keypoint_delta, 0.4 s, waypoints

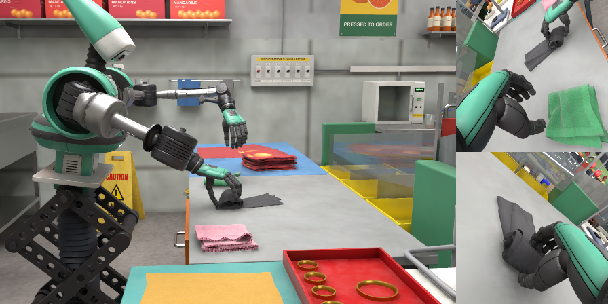R -8 415 1509, 28 96 -1, 96 -28 0, 54, tips 15 12 125, 21 81 126, 4 81 125, -13 81 121, -27 83 109. L 10 285 1831, -1 100 -1, -41 0 91, 47, tips 15 -16 124, 21 -78 125, 4 -78 126, -13 -78 122, -28 -80 109. Base. Camera 1240, 0 17 99, 100 0 0

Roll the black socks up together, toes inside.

R504502500514497500487504500t500506500i500491500m500493500r500492500l500494500 L501500500497500504501500496t500500500i500500500m500500500r500500500l500500500 B500500500
